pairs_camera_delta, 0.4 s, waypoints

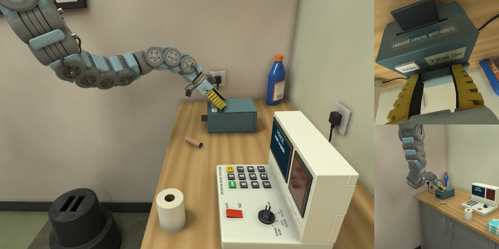R 153 -90 975, 71 65 27, 8 -46 89, 57. Base. Camera 482, -6 -89 -45

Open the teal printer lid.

position x=+4 y=-18 z=-9 rotation rx=-0.1 ry=+0.1 rz=-0.4 grip=-10 | base forward=+0 left=+0 turn_left=+0.0
